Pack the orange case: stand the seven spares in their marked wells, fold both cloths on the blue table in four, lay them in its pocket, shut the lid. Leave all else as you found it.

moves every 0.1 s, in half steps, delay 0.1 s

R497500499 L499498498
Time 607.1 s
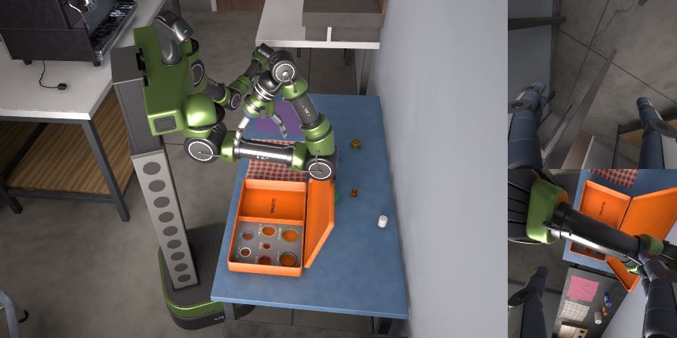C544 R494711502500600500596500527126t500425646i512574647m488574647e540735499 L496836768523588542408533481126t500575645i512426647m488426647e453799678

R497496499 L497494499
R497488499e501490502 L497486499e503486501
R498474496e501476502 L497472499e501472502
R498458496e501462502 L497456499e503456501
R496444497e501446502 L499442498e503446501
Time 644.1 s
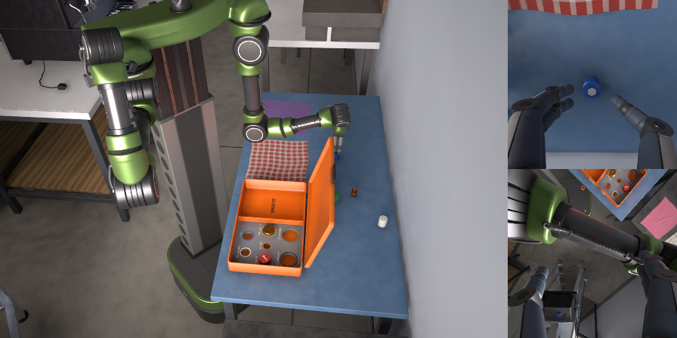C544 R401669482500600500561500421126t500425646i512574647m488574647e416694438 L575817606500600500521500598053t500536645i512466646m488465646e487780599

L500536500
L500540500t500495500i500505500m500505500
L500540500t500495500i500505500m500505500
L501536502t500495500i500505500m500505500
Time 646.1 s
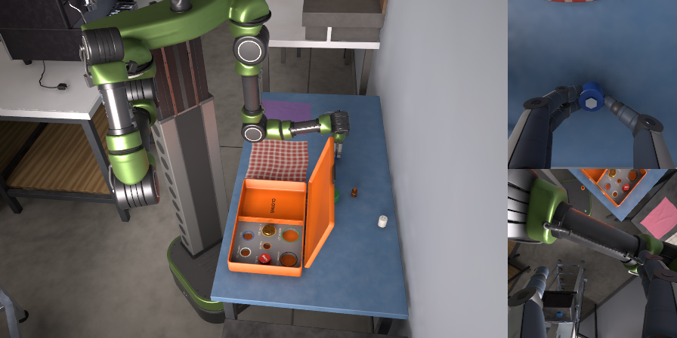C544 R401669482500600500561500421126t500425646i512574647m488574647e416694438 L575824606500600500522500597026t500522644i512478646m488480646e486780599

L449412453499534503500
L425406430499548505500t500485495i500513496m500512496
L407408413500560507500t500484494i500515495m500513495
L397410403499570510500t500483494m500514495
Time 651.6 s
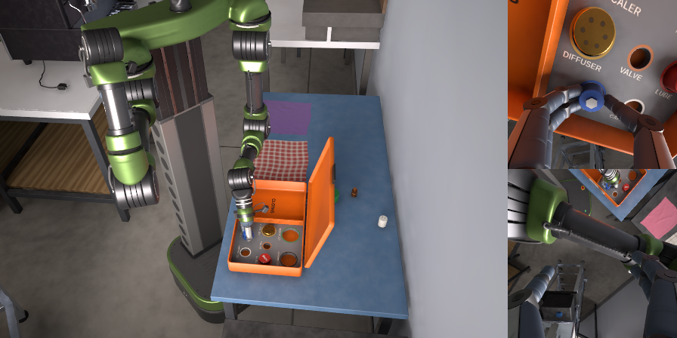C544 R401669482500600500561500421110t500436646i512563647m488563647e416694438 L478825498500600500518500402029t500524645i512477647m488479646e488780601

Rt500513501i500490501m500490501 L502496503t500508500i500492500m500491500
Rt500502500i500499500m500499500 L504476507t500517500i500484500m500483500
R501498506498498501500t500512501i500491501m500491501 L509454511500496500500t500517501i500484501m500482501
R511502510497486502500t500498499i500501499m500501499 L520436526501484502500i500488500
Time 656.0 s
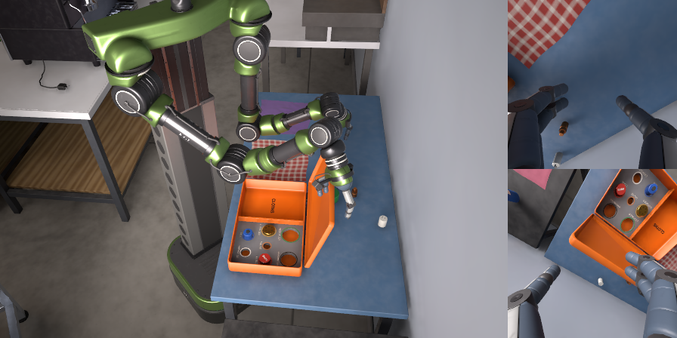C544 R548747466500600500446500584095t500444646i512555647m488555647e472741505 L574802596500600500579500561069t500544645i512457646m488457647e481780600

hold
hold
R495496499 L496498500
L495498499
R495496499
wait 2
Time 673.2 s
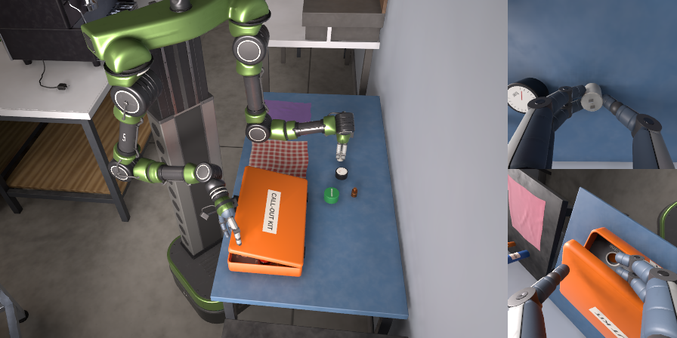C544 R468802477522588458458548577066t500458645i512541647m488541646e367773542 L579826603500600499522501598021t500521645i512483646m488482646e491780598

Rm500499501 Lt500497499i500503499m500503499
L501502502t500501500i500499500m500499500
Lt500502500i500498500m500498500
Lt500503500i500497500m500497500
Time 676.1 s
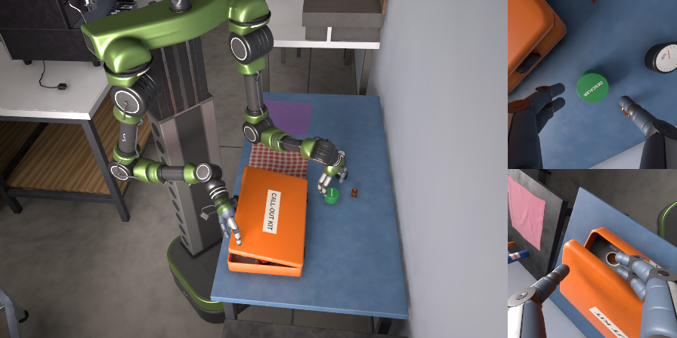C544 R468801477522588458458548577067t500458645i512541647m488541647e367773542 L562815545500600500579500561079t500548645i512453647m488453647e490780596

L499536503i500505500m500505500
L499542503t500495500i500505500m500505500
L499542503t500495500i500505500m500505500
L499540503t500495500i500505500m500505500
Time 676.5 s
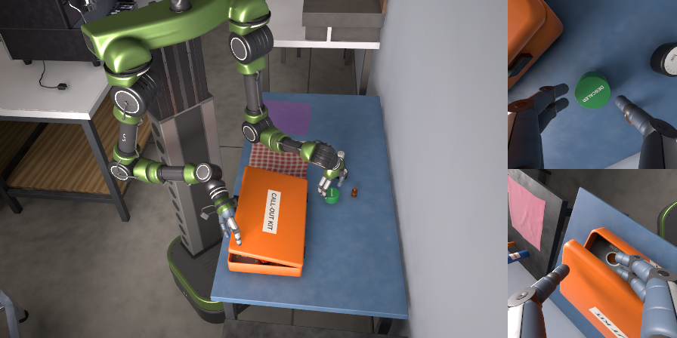C544 R468802477522588458458548577066t500458645i512541647m488541646e367773542 L562822546500600500579500561064t500541645i512460647m488459647e489780597

L499528503t500495500i500505500m500505500
Lt500495500i500505500m500505500
Lt500495500i500505500m500505500
Lt500499500i500505500m500505500
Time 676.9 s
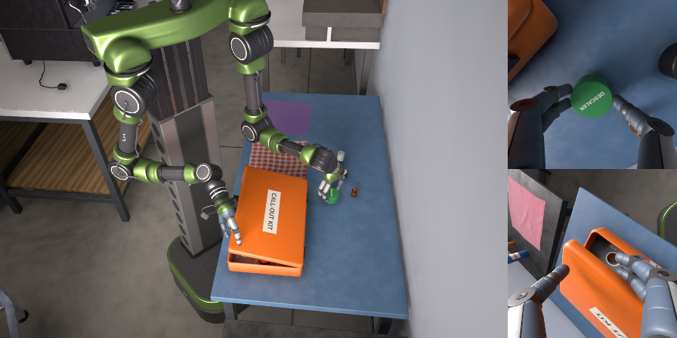C544 R468802477522588458458548577066t500458645i512541647m488541646e367773542 L562825546500600500579500561054t500536645i512465647m488465647e489780597

Rm500499501 Lt500498500i500502500m500502500
Lt500492499i500505499m500506499
Lt500485497i500509498m500509498
Lt500483496i500511498m500511498
Lt500483496i500512498m500513498
hold
R501496502 L500496500
R504484500503500501500m500497499 L501480502
R511468498505500501500 L501460506
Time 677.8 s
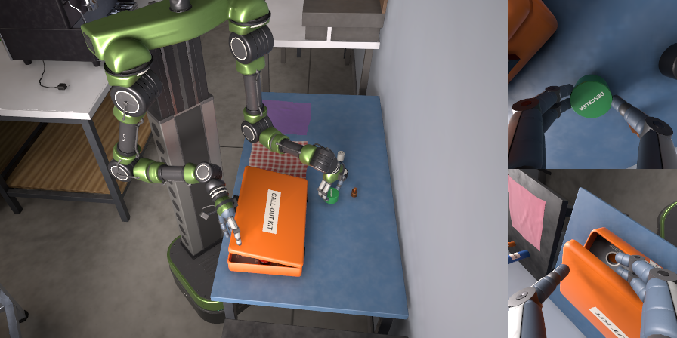C544 R468801477522588458458547578067t500458645i512541647m488541647e368773542 L562825546500600500579500561051t500534645i512466646m488465647e489780597

R520446495509500504500 L505446516
R529428495513498506500 L506442531
R542412492516498507500 L512448553
R550404490518496508500 L519456579
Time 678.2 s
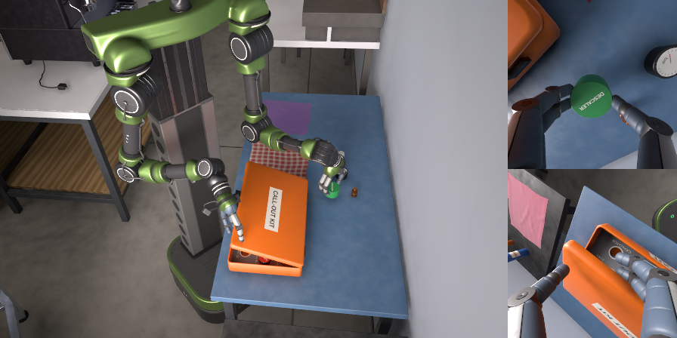C544 R471792476520591464456542580067t500458645i512541647m488542646e377776540 L563816550500600500579500561051t500534645i512466646m488465647e488780598

R560400488519496510500 L525460606
R569402487520496511500 L529458629
R575406486519498512500m500496501 L531454641
R582412487519498512500 L533454648
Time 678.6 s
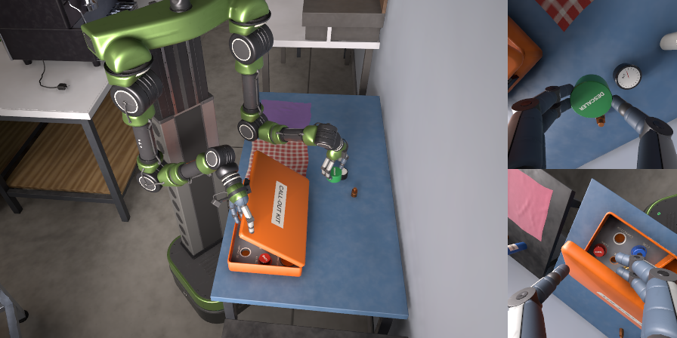C544 R480779474516595472453532582067t500458645i512541647m488542646e394780534 L566811565500600499579500561051t500534645i512466646m488465647e485780601

R589420485519496512500 L532456646
R593426485520496511500 L528458639
R598434485520496511500 L523464614
R602442484519496510500 L515474586
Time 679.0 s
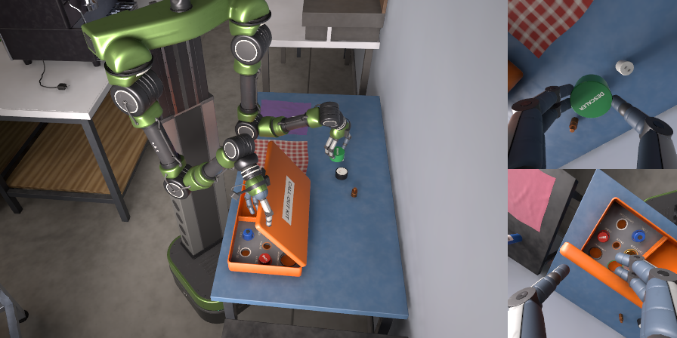C544 R496765472509598484450518584066t500458645i512541647m488540647e427775519 L572803590500600499579501561051t500534645i512466646m488465647e481780600

R607450484518496511500 L509484551
R608460483518496511500 L503490526
R610468482518498511500
R611476484517498509500m500499499
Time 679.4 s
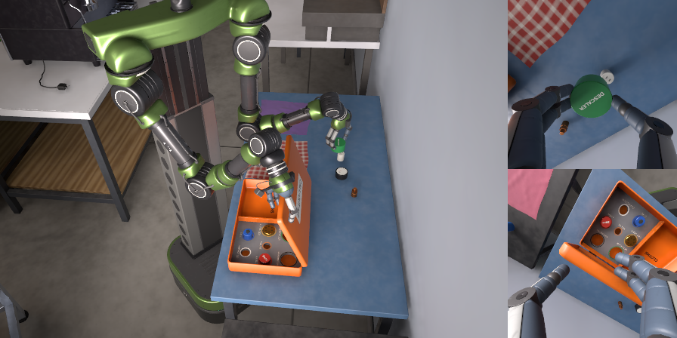C544 R512759470504600493447508584066t500458645i512541647m488540647e442768513 L574802596500600500579500561051t500534645i512466646m488465647e481780600

R611484484513498506500
R612490486m500500499
R609498485
R601504487
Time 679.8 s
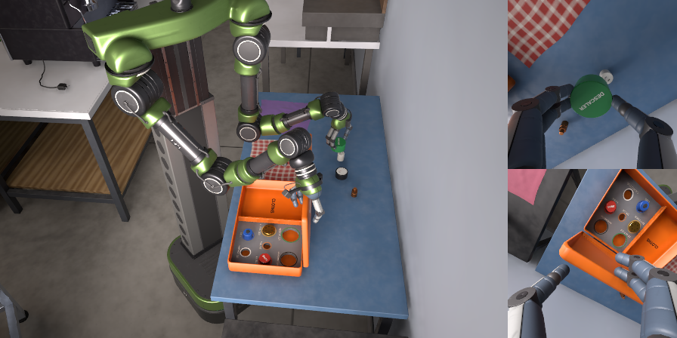C544 R530757467500600500446500584066t500458645i512541647m488539646e457757508 L574801596500600500579500561051t500534645i512466646m488465647e481780600

R583508491m500501500
R560508493
R536504495
hold
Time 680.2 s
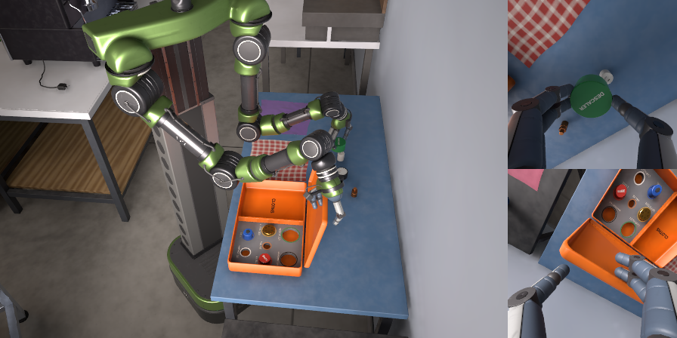C544 R544758465500600500446500584066t500458645i512541647m488540646e466749506 L574802596500600500579500561051t500534645i512466646m488465647e481780600

hold
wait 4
R496500500 L497498499
R493500500 L496498498
hold
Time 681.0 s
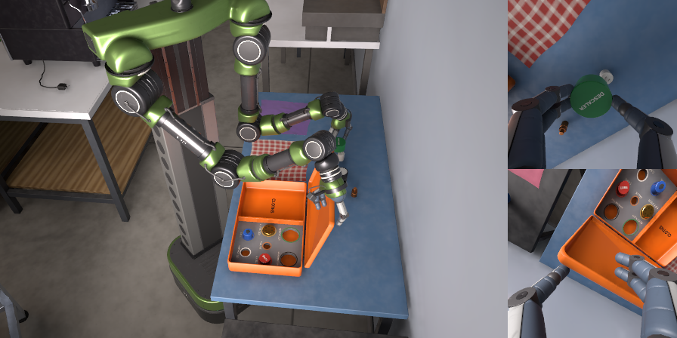C544 R545759465500600500446500584066t500458645i512541647m488540646e466749506 L574802596500600500579500561051t500534645i512466646m488465647e481780600

R495498499
hold
hold
R502478499 L480494489499504503500
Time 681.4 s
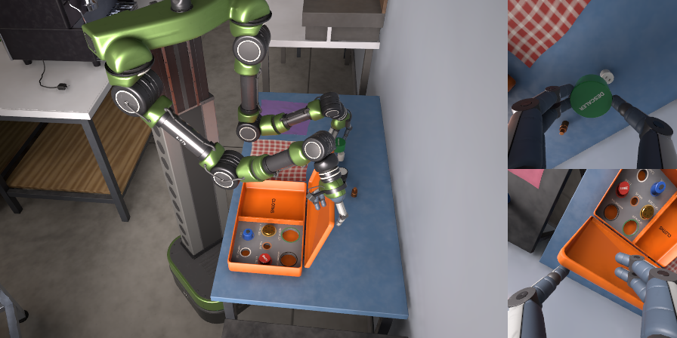C544 R544759465500600500446500584066t500458645i512541647m488540646e466749506 L574802596500600500579500561051t500534645i512466646m488465647e481780600

R507456500 L457490474500510507500
R513434499 L425482451500518512500
R512426497 L399474434498524517500
R500434493500502500500 L380466417498530520500
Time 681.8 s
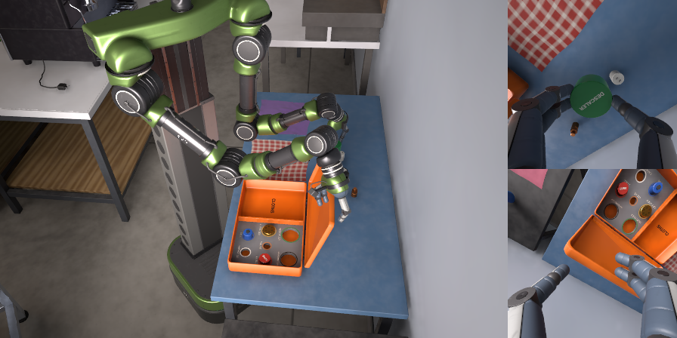C544 R546752465500600500446500584066t500458645i512541647m488540646e468746505 L567800591496600500583503556051t500534645i512466646m488465647e479779601

R479450484500506500500 L372464408495534524500
R442472469500514500500 L370464400493538523500
R409490451500520500500 L370470395493540523500
R379506436500528500500 L371482390490540519500
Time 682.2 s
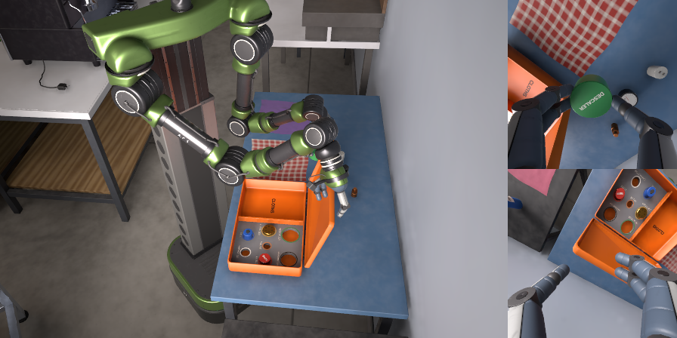C544 R541745461500600500451500587066t500458645i512541647m488540646e469743502 L545794574484599500592515537051t500534645i512466646m488465647e473778608

R361518428500530500500 L374494388491540517500
R351522423500532500500 L384504380487546510500
R346526423500534500500 L396510378486554504500
R346526423501534502500 L416512375484564496500
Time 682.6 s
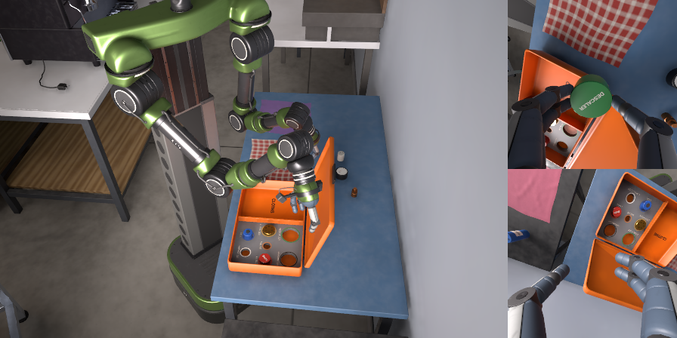C544 R521747450501600500465500594066t500458645i512541647m488540646e461750498 L528794558478598500596522517051t500534645i512466646m488465647e475778613

R346528423501534502500 L435512373482572489500
R345528421501534502500 L455516367482576485500
R345528421501534502500 L469522359483578482500
R345528421501534502500 L480530350486576480500
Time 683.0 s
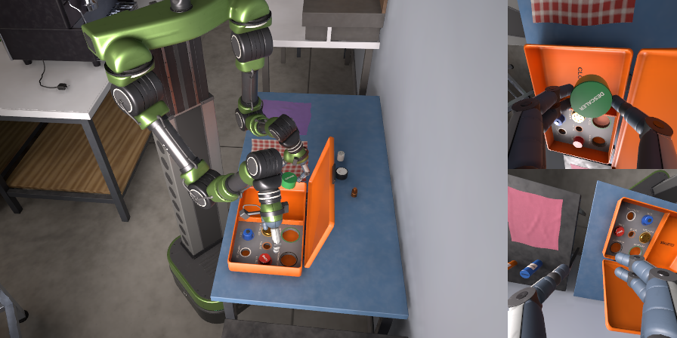C544 R494753436501600500485500599066t500458645i512541647m488540646e445759492 L518797535485599500595515472051t500534645i512466646m488465647e482779612

R346528423498532501500 L486538341489572481500
R346528423498532501500 L492548343493566481500
R348528422498532501500 L496556350494560482500t500485497
R348528422501534502500 L500562377496548486500
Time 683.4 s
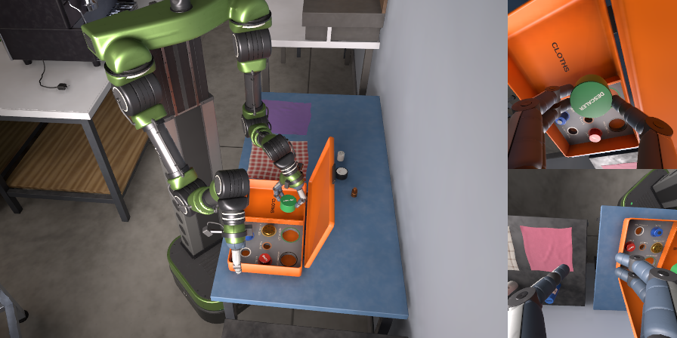C544 R473757425501600500501500600066t500458645i512541647m488540646e436762489 L517803514494600500581505442051t500534645i512466646m488465647e486780603

R349528424501534502500 L502566408498534489500
R350526425498534501500 L502564443499522494500
R357524430498532501500 L502558468
R382520444498526501500 L501540486
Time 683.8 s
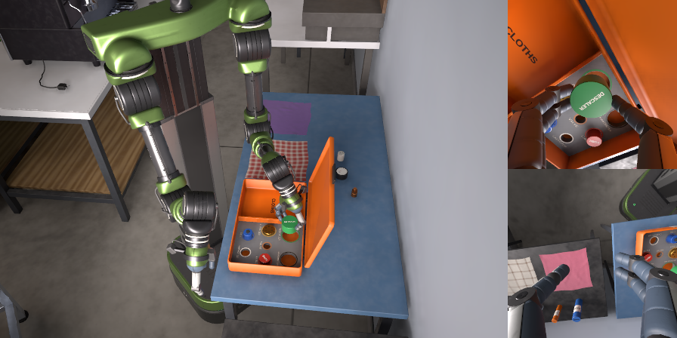C544 R446762410501600500521499598066t500458645i512541647m488540646e422765485 L517815499499600501568501427051t500534645i512466646m488465647e489780594

R411516459498520501500 L501520495497502499500
R446510476
L501502502
hold
